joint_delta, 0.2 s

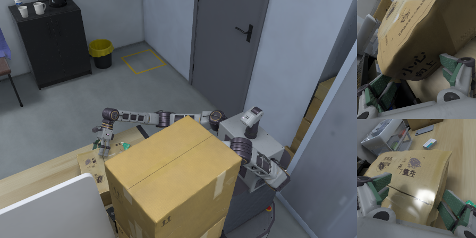R joints 69 45 -28 69 -100 81 17, 775 -390 120, 59 48 -65, 7 -83 -56, 112. L joints 142 -13 -134 87 -89 44 65, 661 -148 66, 80 -4 -60, -38 -81 -45, 107. Torso joints 9. Camera 1049 777 1468, -41 -60 -68, -84 54 3

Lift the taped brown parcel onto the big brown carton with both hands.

R485502501541504495534499 L474505522480489520478494
